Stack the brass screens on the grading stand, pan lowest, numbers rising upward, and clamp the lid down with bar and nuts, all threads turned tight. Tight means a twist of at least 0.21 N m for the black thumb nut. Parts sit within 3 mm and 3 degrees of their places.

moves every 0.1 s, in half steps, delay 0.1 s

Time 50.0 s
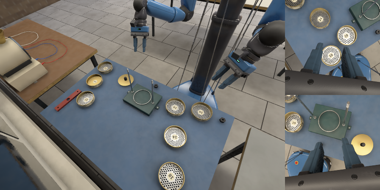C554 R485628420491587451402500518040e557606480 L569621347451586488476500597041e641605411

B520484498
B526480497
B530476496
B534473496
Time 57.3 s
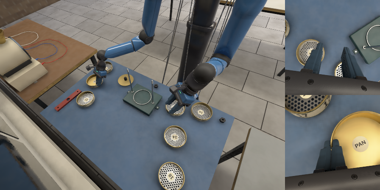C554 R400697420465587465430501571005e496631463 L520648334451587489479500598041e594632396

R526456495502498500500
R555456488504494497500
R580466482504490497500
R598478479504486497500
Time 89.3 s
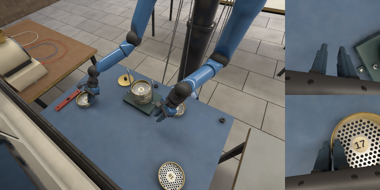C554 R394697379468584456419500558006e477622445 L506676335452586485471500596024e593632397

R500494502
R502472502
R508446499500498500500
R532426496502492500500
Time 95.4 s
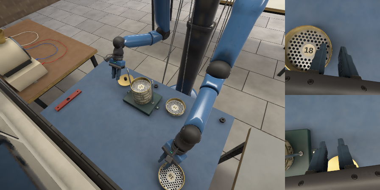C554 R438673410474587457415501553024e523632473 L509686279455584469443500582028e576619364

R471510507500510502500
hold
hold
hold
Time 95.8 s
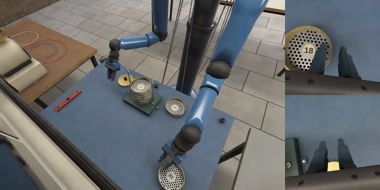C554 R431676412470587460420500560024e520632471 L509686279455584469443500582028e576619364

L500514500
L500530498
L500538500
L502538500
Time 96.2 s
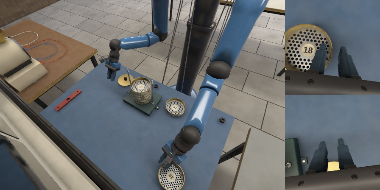C554 R431676412470587460420500560024e520632471 L509689279455584469443500582028e575618363

L502530502
L502520500
L500512502
hold
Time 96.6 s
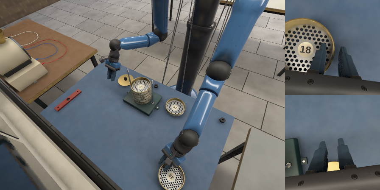C554 R431676412470587460420500560024e520632471 L509696279455584469443500582028e574616360

R500500500
L500498500500500500472
hold
hold
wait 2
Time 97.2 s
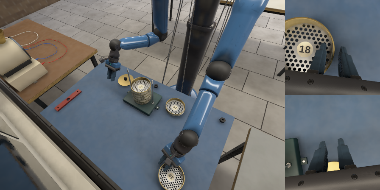C554 R431676412470587460420500560024e520632471 L509696279455584469443500582028e574616360

hold
hold
hold
L500496500
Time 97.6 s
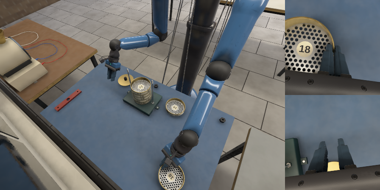C554 R431676412470587460420500560024e520632471 L509696279455584469443500582005e574616360

L498476502500502500500
L496454511500504500500
L490440534500508500500
L484434560498514500500
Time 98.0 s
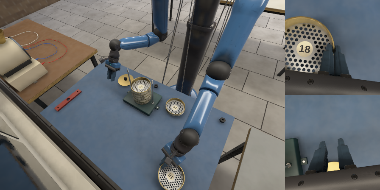C554 R431676412470587460420500560024e520632471 L508690281454584471445499583005e576620365

L479438577498520500500
L475446588500522500500
L474450592502524500500
L474452594502524500500
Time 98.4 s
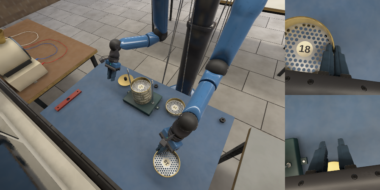C554 R431676412470587460420500560024e520632471 L504677298451584477458500591005e581626378

L476450594500524500500
L476450596500526500500
L476450596500526500500
L476452596500524498500
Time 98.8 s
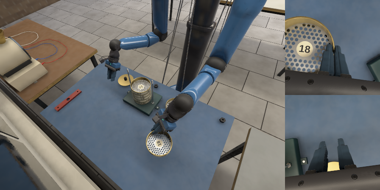C554 R431676412470587460420500560024e520632471 L499667317448584485473500596005e583628384

L474454596500524500500
L470456595500526500500
L468458595500526500500
L466462597500524500500
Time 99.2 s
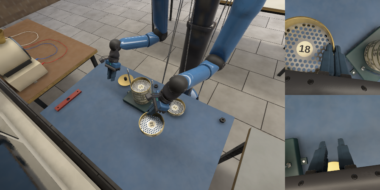C554 R431676412470587460420500560024e520632471 L494657337447585495490500600005e584630390

L465466600500522502500
L465470600500522502500
L469474601500524500500
L476478604500524502500
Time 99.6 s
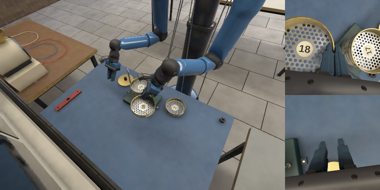C554 R431676412470587460420500560024e520632471 L487650359446584504507500600005e583630394

L488486606500522502500
L498492606500522502500
L512502603500522500500
L519510596502520500500
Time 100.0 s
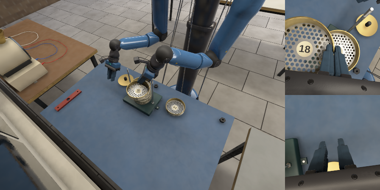C554 R431676412470587460420500560024e520632471 L484647385448584514526501596005e585631400

L519522572502514502500
L514526544500508502500
L507518519
L503506504
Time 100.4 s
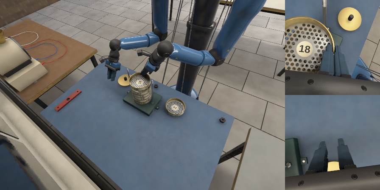C554 R431676412470587460420500560024e520632471 L488651398449584519535500594005e590632403

hold
hold
hold
hold
L500506500
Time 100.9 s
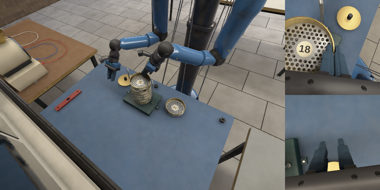C554 R431676412470587460420500560024e520632471 L488652399449584519535500594005e591632403

L500512500
L500514500
L500512500
L502508500
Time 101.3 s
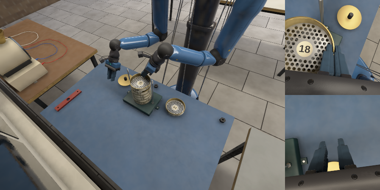C554 R431676412470587460420500560024e520632471 L488654399449584519535500594005e591632403

L502506500500500500519
hold
L500500500
hold
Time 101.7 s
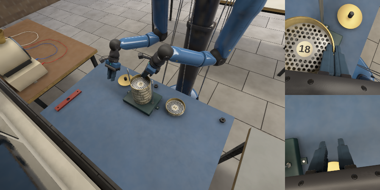C554 R431676412470587460420500560024e520632471 L488656398449584519535500594005e592632403

hold
hold
hold
hold
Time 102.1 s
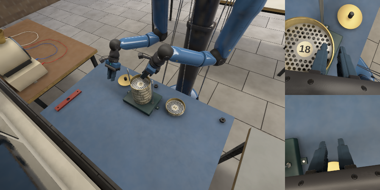C554 R431676412470587460420500560024e520632471 L488656399449584519535500594024e592632403

L500474500
L504452499
L517458495500496498500
L533478490500492498504
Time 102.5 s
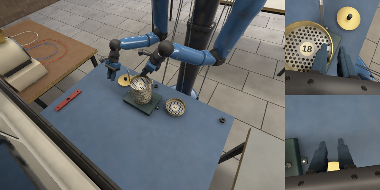C554 R431676412470587460420500560024e520632471 L490649398449584518534500594024e591632403

L552506483499488496500
L567534476499484496500
L574550473499482496500
L578558468499480494500
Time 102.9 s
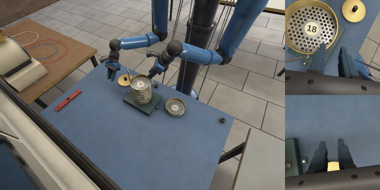C554 R431676412470587460420500560024e520632471 L503655393450585512523499597028e605633406

L576562468497480494500
L572566469497480496500
L571568467499480496500
L571570467499480494500
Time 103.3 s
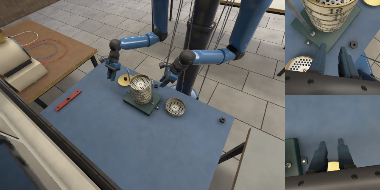C554 R431676412470587460420500560024e520632471 L517667387451587505510500600028e618631411

L568570470499482494500
L564568472499482494500
L553556476499484496500
L538540483500490498500
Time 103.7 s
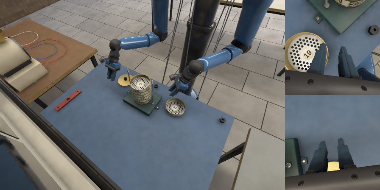C554 R431676412470587460420500560024e520632471 L532682380454589498496500600028e628628419

L521520492
hold
L500500500
hold
hold
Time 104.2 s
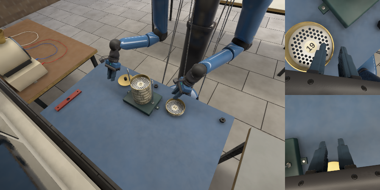C554 R431676412470587460420500560024e520632471 L536686379455589497493500600028e629626423

hold
L498514502500498500500
L496528503
L496536503
L498540502
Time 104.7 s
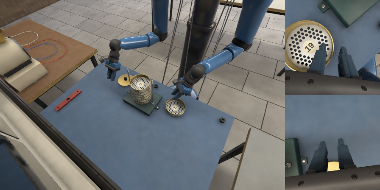C554 R431676412470587460420500560024e520632471 L535690379455589497492500600028e629627422

L500532502
L500522500
L500510500
L500502500
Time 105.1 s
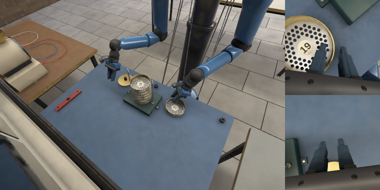C554 R431676412470587460420500560024e520632471 L535697379455589497492500600028e628627421

hold
L500500500500500500472
hold
hold
hold
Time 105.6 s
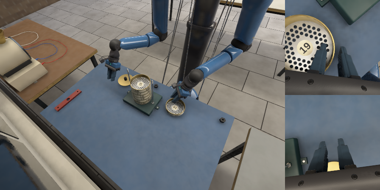C554 R431676412470587460420500560024e520632471 L535697379455589497492500600020e628627421

hold
hold
L500484500
L498456502
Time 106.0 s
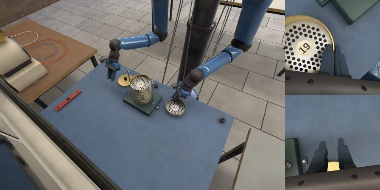C554 R431676412470587460420500560024e520632471 L535696379455589497492499600005e628627421

L492428512498504500500
L486408525498508500500
L478400536500512500500
L472402546500514502500
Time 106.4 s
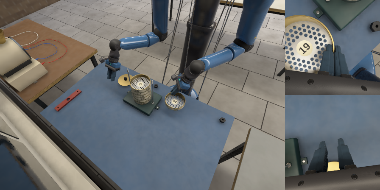C554 R431676412470587460420500560024e520632471 L533680383455589498496500600005e631627420

L469406552500516502500
L465408555500518502500
L461410556501520504500
L456414559501520504500
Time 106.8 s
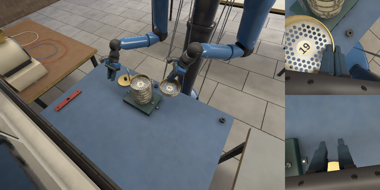C554 R431676412470587460420500560024e520632471 L525657396453588504510500600005e626629411

L443422555500520502500
L427432545500522500500
L412448530500522498500
L400468512499520496500
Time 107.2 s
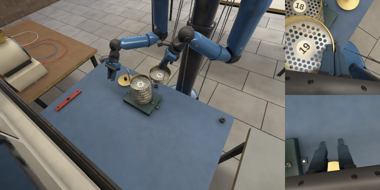C554 R431676412470587460420499560024e520632471 L512643405454588511523500597005e611632406

L401486491499516496500
L409500467500512498500
L432514461
L460526469498502502500
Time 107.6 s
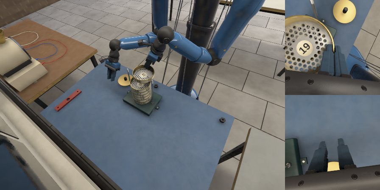C554 R430676412470587460420500560024e520632471 L492642402458590516534499594005e585631403

L483524483
L495510493
hold
hold
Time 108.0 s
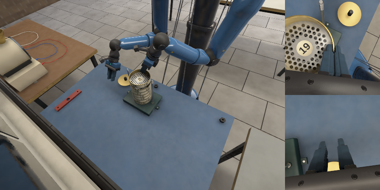C554 R431676412470587460420500560024e520632471 L488646398458589516534500594005e582631402

hold
L500508502
L500516502
L502516502
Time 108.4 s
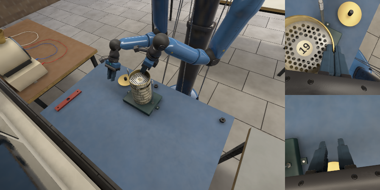C554 R431676412470587460420500560024e520632471 L488648399458589516534500594005e583631402

L502512502
L500508500
L500506500500500500519
hold
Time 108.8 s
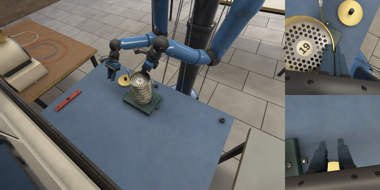C554 R431676412470587460420500560024e520632471 L488650399458589516534500594005e584631402

hold
hold
hold
hold
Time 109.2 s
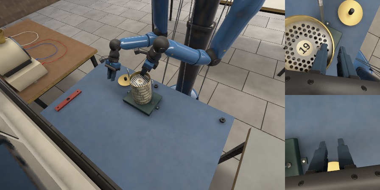C554 R431676412470587460420500560024e520632471 L488650399458589516534500594024e584631402

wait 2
L502474500
L505450495
L519452482500494500500
L537466467500486500500
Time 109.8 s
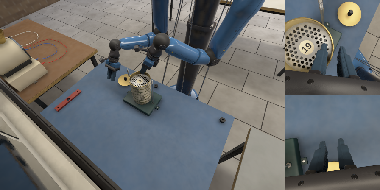C554 R431676412470587460420500560024e520632471 L489643398457589515534500594024e583631402

L558484449500478502500
L576500436500472502500
L585508428500468500500
L584512426500468500500
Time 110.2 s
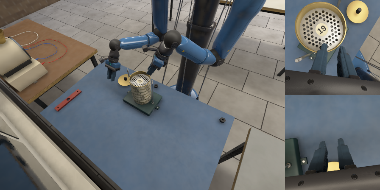C554 R431676412470587460420500560024e520632471 L503641386454589508516500599024e595632403

L583512428498468502500
L582512426498468500500
L584512426500468500500
L584512426500468500500
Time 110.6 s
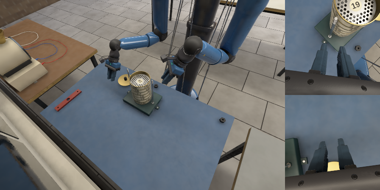C554 R431676412470587460420500560024e520632471 L521643370453588497492500600024e608632409

L584512426498468500500
L584514424498468500500
L584514424498468500500
L584516426498468500500
